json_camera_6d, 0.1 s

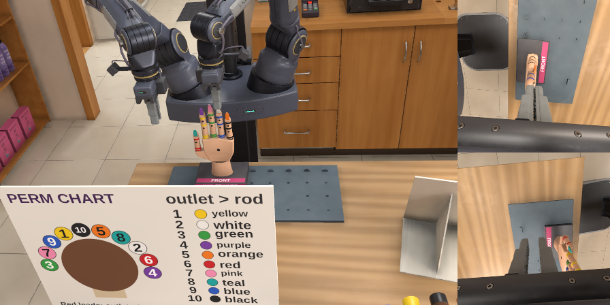R -197 -95 1275, 10 81 58, 10 -59 80, 14. L -32 -136 1332, 10 81 58, -11 59 -80, 1. Camera 1737, -9 -81 -58
{"right": {"position": [-0.197, -0.095, 1.275], "rotation": [-0.990, 0.022, 0.136, 0.097, -0.586, 0.804], "gripper": 0.014}, "left": {"position": [-0.032, -0.136, 1.332], "rotation": [0.990, -0.014, -0.143, -0.108, 0.590, -0.800], "gripper": 0.001}}

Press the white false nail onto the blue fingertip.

{"right": {"position": [-0.197, -0.095, 1.275], "rotation": [-0.990, 0.022, 0.136, 0.097, -0.586, 0.804], "gripper": 0.014}, "left": {"position": [-0.031, -0.132, 1.335], "rotation": [0.990, -0.014, -0.143, -0.108, 0.590, -0.800], "gripper": 0.000}}
